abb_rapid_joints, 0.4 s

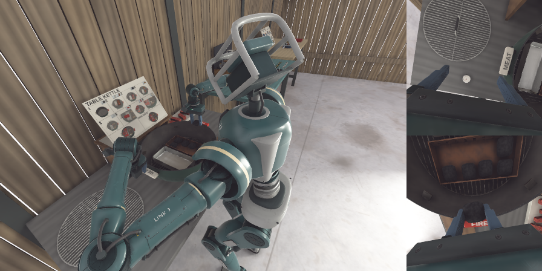R joints 96 51 -96 109 -86 89 -38, 432 -218 246, -1 -1 -100, 99 10 -1, 43. L joints 96 78 -84 130 -95 88 -128, 390 304 301, 30 0 -95, -1 -100 0, 110. Torso joints 387. Base. Camera -122 529 856, 45 -65 -61, -85 -52 -7
T_ROB_R: MoveAbsJ [96.2,51.3,-95.6,109.3,-86.2,89.0,-38.2], vmax, fine, tool0;
T_ROB_R: g_MoveTo 43.0;
T_ROB_L: MoveAbsJ [95.8,78.2,-83.7,130.3,-95.3,87.6,-128.4], vmax, fine, tool0;
T_ROB_L: g_MoveTo 110.0;
Set_torso [386.9];
Set_base [0.0,0.0,0.0];

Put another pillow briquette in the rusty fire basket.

T_ROB_R: MoveAbsJ [93.2,34.7,-99.6,99.9,-88.7,82.5,-25.9], vmax, fine, tool0;
T_ROB_R: g_MoveTo 33.0;
T_ROB_L: MoveAbsJ [96.3,78.3,-84.5,130.4,-95.4,87.3,-128.4], vmax, fine, tool0;
Set_torso [387.8];
Set_base [0.0,-0.1,0.0];
